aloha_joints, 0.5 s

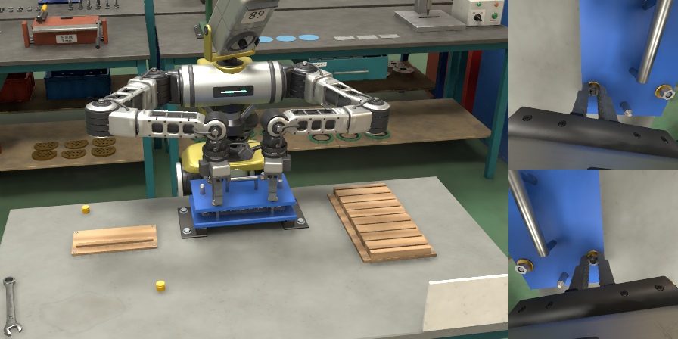R joints 94 32 -93 113 93 -88 -16, 378 -81 107, 0 0 -100, 99 12 0, 16. L joints 87 30 -84 112 89 -94 -19, 376 68 106, 0 -1 -100, -98 19 0, 16. Torso joints 402. Base. Camera 1961 -243 1002, -88 15 -45, 16 99 1
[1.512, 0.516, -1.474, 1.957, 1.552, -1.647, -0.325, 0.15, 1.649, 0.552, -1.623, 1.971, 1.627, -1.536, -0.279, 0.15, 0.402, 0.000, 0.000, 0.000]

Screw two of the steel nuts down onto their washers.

[1.512, 0.517, -1.473, 1.962, 1.549, -1.652, -1.357, 0.00, 1.668, 0.552, -1.643, 1.973, 1.639, -1.521, 0.762, 0.00, 0.401, 0.000, 0.000, 0.000]
